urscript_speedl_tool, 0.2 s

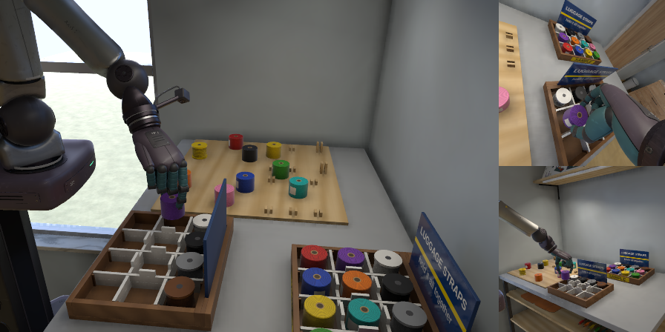R -142 362 651, 0 100 0, 65 0 -76, 27, tips 15 18 125, 15 74 126, 7 45 64, -10 43 57, -22 42 52. Base. Camera 455, 1 41 91, 100 -2 0

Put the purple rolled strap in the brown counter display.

speedl(in_tool([0.000, 0.000, 0.000, 0.00, 0.00, 0.00]), a=5)
rq_move(224)
set_thumb([0.000, 0.000, 0.000])
set_index([0.000, 0.000, 0.000])
set_middle([0.000, 0.000, 0.000])
set_ring([0.000, 0.000, 0.000])
set_little([0.000, 0.000, 0.000])
set_base([0.000, 0.000, 0.00])
